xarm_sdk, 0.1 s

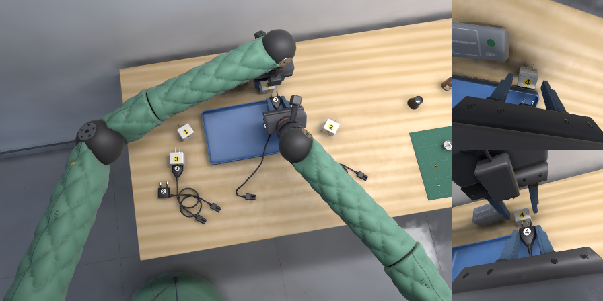R 931 28 60, 64 46 -62, 59 -81 0, 33. L 981 76 52, 0 0 -100, 60 -80 0, 58. Camera 544 4 1042, 19 9 -98, 44 -90 0
right.set_servo_cartesian([931.4, 28.3, 60.4, -180.0, -51.9, 35.8])
right.set_gripper_position(257)
left.set_servo_cartesian([980.9, 76.2, 51.7, -179.9, 0.0, 36.8])
left.set_gripper_position(452)

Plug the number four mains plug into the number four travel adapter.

right.set_servo_cartesian([931.5, 28.7, 60.4, -180.0, -51.9, 35.8])
right.set_gripper_position(151)
left.set_servo_cartesian([980.7, 75.7, 24.3, -179.9, 0.0, 37.1])
